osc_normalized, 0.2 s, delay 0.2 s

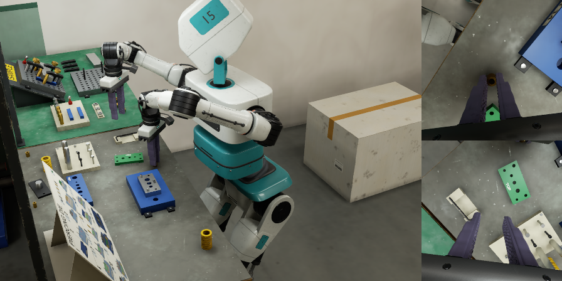R 349 -300 1018, 0 0 -100, 84 55 0, 40. L 296 -120 875, 0 0 -100, 83 55 1, 17. Base. Camera 1066 1481 1994, -47 -73 -51, -84 55 -2

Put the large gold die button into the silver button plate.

[0.000, 0.000, 0.000, 0.000, 0.000, 0.000, 0.37, 0.055, 0.084, 0.175, 0.000, 0.000, 0.000, 1.00, 0.000, 0.000, 0.000]
